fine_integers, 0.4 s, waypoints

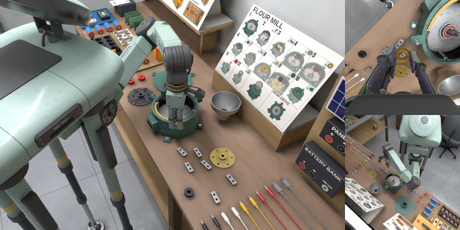R 333 -262 961, 0 -1 -100, 93 37 -1, 27. Base. Camera -224 -598 1651, 59 38 -71, 53 -85 0
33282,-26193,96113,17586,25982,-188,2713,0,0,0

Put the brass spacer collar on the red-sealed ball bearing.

44692,-18341,95120,12891,28589,-29,11,-3,1,0
